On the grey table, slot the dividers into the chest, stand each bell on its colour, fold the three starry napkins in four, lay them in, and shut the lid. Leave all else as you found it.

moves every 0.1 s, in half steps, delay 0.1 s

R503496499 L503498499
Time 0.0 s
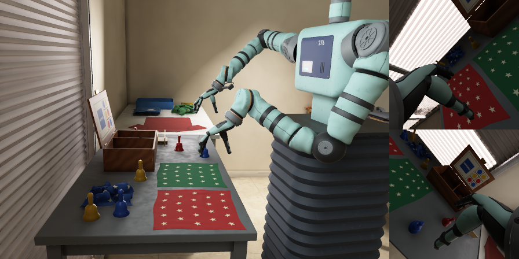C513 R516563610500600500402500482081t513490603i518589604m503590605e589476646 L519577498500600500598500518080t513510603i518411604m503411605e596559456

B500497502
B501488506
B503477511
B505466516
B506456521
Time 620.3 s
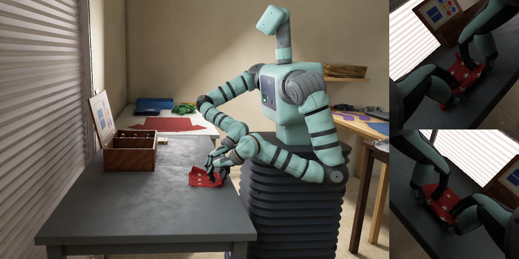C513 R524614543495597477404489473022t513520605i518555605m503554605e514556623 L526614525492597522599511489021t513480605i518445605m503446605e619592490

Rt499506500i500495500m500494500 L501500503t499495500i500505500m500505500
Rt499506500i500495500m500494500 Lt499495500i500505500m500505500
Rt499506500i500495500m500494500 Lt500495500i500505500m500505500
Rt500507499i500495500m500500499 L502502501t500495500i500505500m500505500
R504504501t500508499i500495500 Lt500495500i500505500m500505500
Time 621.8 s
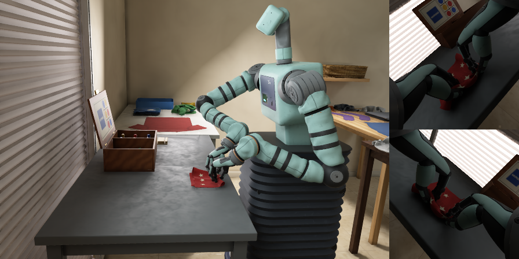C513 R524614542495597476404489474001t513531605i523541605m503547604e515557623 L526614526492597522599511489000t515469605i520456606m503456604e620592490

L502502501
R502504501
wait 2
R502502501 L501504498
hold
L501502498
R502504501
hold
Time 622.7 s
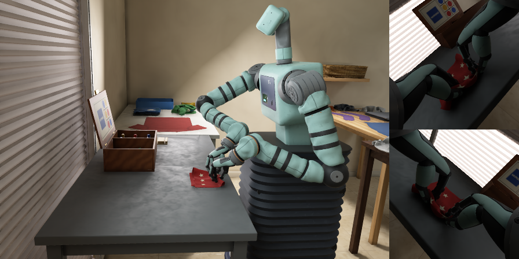C513 R524614542495597476404489474000t513531605i523542605m504547604e515557623 L526614526492597522599511489000t514469605i518456606m503457604e620592490

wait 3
R500496500501500498500 L501496498
R497490501501500496500 L499490497499500497500
R496478501501500496500t502523491 L494478498499500496500
R494468500500500494500t501518494i494491496m500496499 L490468497500498494500
R489462501500500492500t500513496i494494498m499498500 L488460498500498492500m501504498
R485456502500502492500i495493497e484464505 L485454500500500492500t501480492
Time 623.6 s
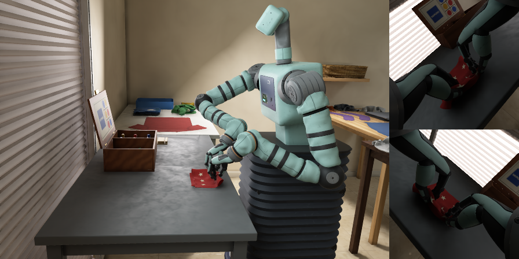C513 R523610542499597477404492474000t513532605i522542606m504547605e513554624 L524610525495597522599508489000t514468605i518456606m503456604e615593491

R480454502502502494500i497491497m500497499 L482454498500500494500
R479454502502500494500 L477454499499500496500m500504498
R479454502t502514495i498489496m500496498 L477454501499500496500
R476454503501500496500t502516494i498488495m500495498 L477454501501500496500
R474456504499500496500t503518494i497487495 L474454502501500496500
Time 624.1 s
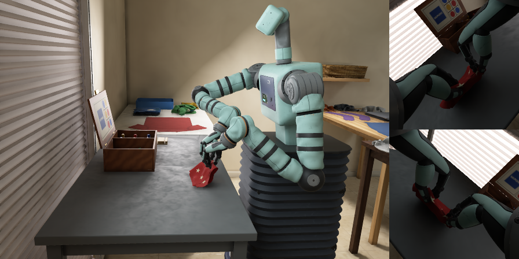C513 R517597542505597478403499474000t512532605i519543606m503547605e509543626 L518597525501598522599501489000t514468605i518455606m504456604e596597492

R474456504t503520492i497486494m500494497 L474456504499500496500
R473458506501500498500t503522491i497484493e490462514 L473458506
R472458510t504523491i501483493m501494497 L473458506
R471458512 L472458508
R471460512 L469458511
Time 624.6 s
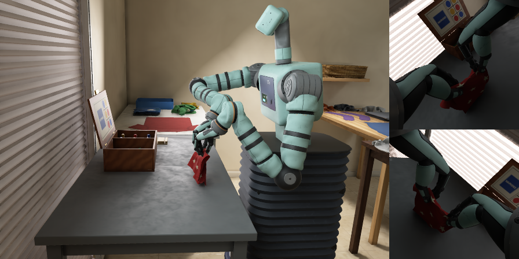C513 R509587543507597478403501474000t511532605i517544606m503546605e506535630 L511587526503597522599499489000t514468605i518455606m504456604e580596493

R468460515 L469460513
R467462517 L470462516
R467466517 L470464516e446482513
R469468518 L470466516e448480511
R469468520499500502500 L469468520e448474492
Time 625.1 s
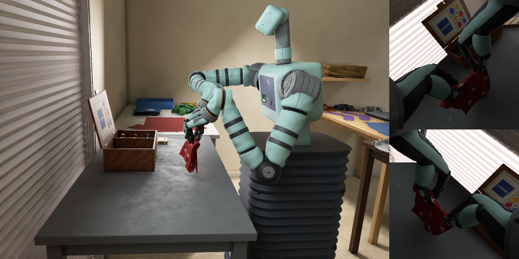C513 R499576547507597478403501474000t511532605i517544606m504546605e506526637 L501576530503597522599499489000t514468605i518455606m504456604e560590495

R468468522 L469468520501500503500e450470480
R468468523501500504500t503520492i499485494m500495498 L468468522501500504500e452472492
R467470525t503519493i499486494 L468468523e456474507
R467470525t503521492i498485494 L467468525e459476517
R466470527499500502500t501516494i496490496m500496498 L468470528501500503500
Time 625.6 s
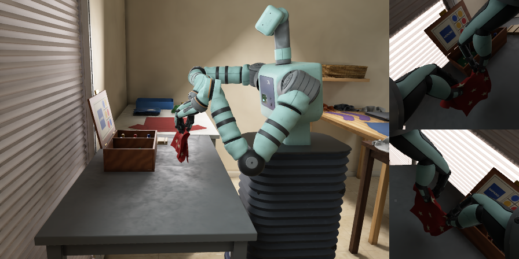C513 R490568554505597478403499474000t513531606i522541605m504546605e507521645 L491568536502598522599501489000t514468605i518455606m504456604e547582495

R468472528499500504500t501518493m500495498 L466474527501500504500
R469476526t501514496i496492497m500497499 L469476526
R482484517t502516495i497489496m500496499 L483484516
R496494505t502515495i498490496
Rt503517494i498488495m500496498 L503496499
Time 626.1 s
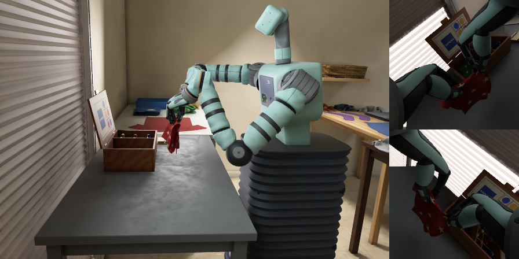C513 R482563559504597477403498474000t511532606i518543606m504546606e508519650 L483563542500598522599502489000t514468605i518455606m504456604e541578498

Rt503519493i498487494m500495497
Rt503520492i498486494m500494497
R493490508501500503500t503522491i497484493 L494492506
R480480519t504524490i498483492 L478480518499502502500
R468476528501498503500 L467476525e468468496
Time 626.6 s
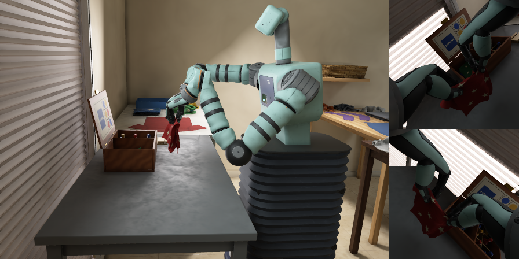C513 R481561560503598478403497474000t511532605i518543606m504546605e509518652 L482561543500597522599503489000t514468605i518455606m504456604e538576500

R464480529m500493497 L464480527501500504500e470468495
R464486527499500504500t504521492i498485494m500494497 L463484524
R464488527t504523491i498484493 L464488527
R461488530t504524490i498483492m500493496 L464490529501500504500
R461488530501500503500 L462488528
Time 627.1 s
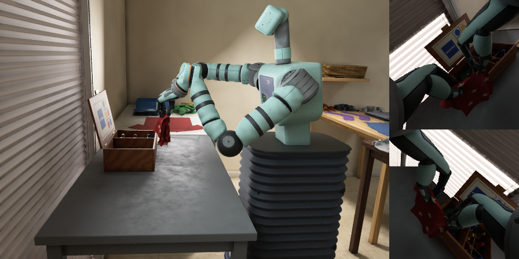C513 R470557568501597478404495474000t510533605i517544606m504546605e511518657 L471558551498597522599505489000t514468605i518455606m504456604e531569502

R461488530501500504500m500494497 L460488527e476470509
R459490529 L460490527499500504500e473464498
R458492527499500504500 L461492525e477466499
R459492525 L459492525501500504500
R461492525501500504500 L459492523
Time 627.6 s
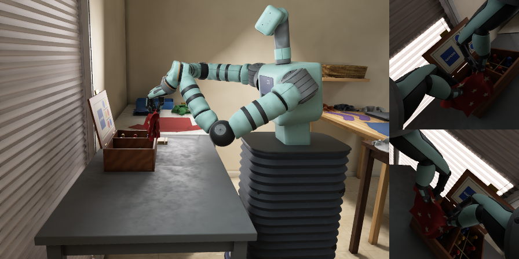C513 R459556575499597477404493474000t511533605i518543606m503546605e512518660 L461556558496598521599507489000t514468605i518455606m504456604e526561504

R462494522 L460494521501500504500
R461496519501502504500 L459496517
R460500515 L458500514500500506500e486472506
R459506512499500504500 L459506512500500506500e484468497
R459510510498500506500 L458512508500500506500e488472498
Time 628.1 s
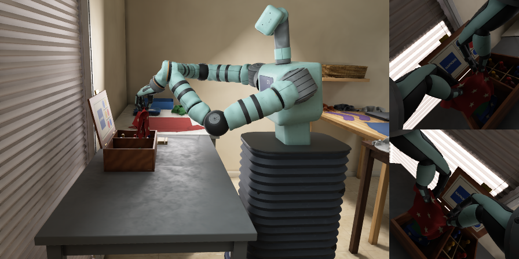C513 R447555581496597478404490474000t511533605i518543606m503546605e512519660 L448555564493597521599510489000t514468605i518455606m504456604e521554508

R462514507500500506500 L461516505500500506500
R465516506500500506500 L465516504500500506500
R474514504 L472514502
R483508501 L483508501
R492502500501500503500 L492504500501500503500
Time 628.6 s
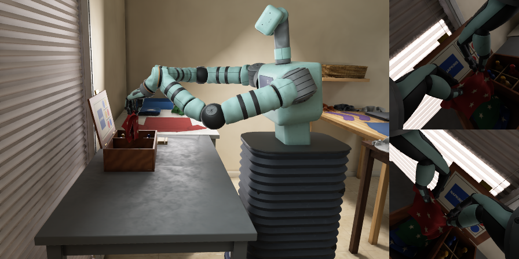C513 R436560584493597477404486474000t511533605i518543606m503546605e510524656 L437560566489597521598514488000t514468605i518455606m504456604e519548510

hold
R503496499499500502500t504521492i498485494
Rt503515495i498489496m500496498
Rt503513496i499490496m500497499
Rt504515495i500489496m500496499
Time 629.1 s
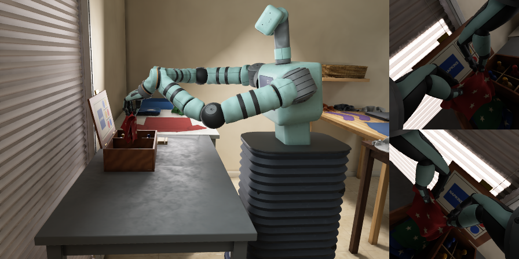C513 R435561584491597477405485474000t510532605i517543606m503546605e510524656 L436561567488597522598515488000t514468605i518455606m504456604e519548510

Rt504518494i499488495m501496498
Rt504520492i499487494m501495497
Rt504522492i499485494m501494497
R504496499t505523491i501483493
hold
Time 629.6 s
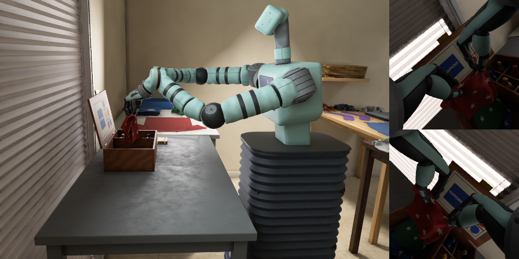C513 R435561584491597477405485474000t510532605i517544606m504546605e510524656 L436561567488597522598515488000t514468605i518455606m504456604e519548510

Rt503520492i497487494m500495497
Rt503517494i498489495m499496498
hold
Rt502514495i496491496m500496498
Rt503515496i499489496 L503496497
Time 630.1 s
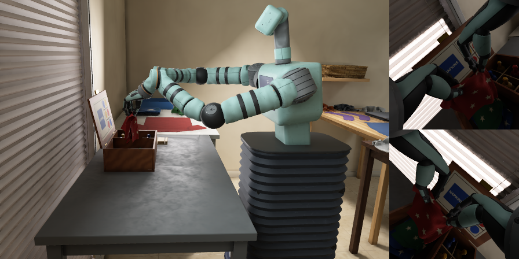C513 R435561584491597477405485474000t510532605i518543606m503546605e511524656 L436561566488597522598515489000t514468605i518455606m504456604e519548510

Rt504517494i500487495
Rt504519493i499486494m500495498
Ri497488495
Rt502515495i496491496m500496498
hold
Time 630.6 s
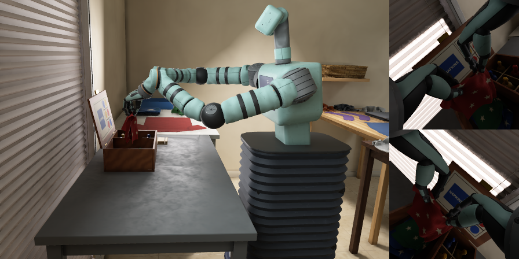C513 R435561584491597477405485474000t511532606i519543606m503546605e510524656 L436561566488597522598515489000t514468605i518455606m504456604e519548510

Rt503517494i499488495m500496498
Rt503519493i498486494m500495498
Ri498487495
Rt502514496i497490496m500496499
hold
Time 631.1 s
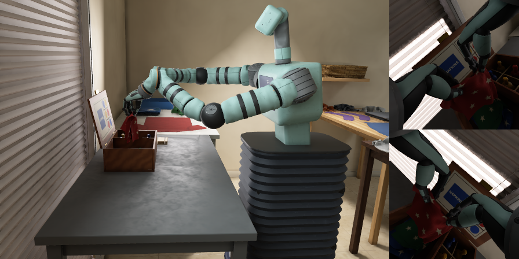C513 R435561584491597477405485474000t512532606i522542606m503546605e511524656 L436561566488597522598515489000t514468605i518455606m504456604e519548510

R503500499 L503500499499500502500
R501506498499500502500t503517495i498489496m501496498 L501504498
R496512499501500504500t504519494i499488495m501495498 L497510497499500504500
R494518500501500504500t504521492i499486494m501495497 L493518496501500504500
R492524500500500506500t505523491i500484493m500494496 L491522495500500506500
